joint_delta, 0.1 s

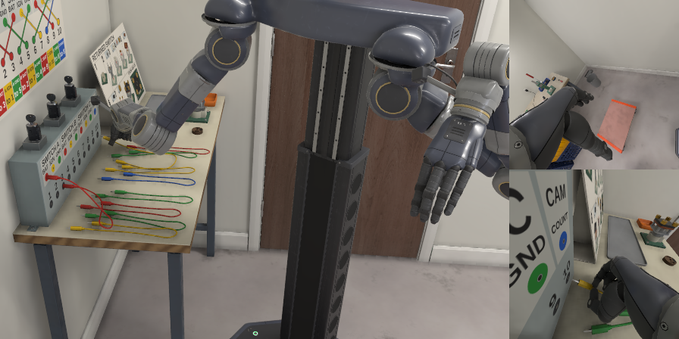R joints 58 39 73 58 -53 -33 60, -3 -757 22, 18 -40 -90, -92 -39 -1, 0, tips 16 37 106, 19 52 108, 6 45 63, -10 43 56, -22 42 51. L joints -75 -67 145 130 94 -111 14, 265 366 406, 0 0 -100, -100 0 0, 96, tips 15 12 123, 21 -106 124, 4 -106 125, -13 -107 122, -28 -104 102. Torso joints 701. Base. Camera 1074 550 885, -72 -48 -50, -58 81 5

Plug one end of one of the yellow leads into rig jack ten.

R511499494488518518480501t502506497i501494497m500500500r500500500l500500500 L500500500500499500500500 B500500500
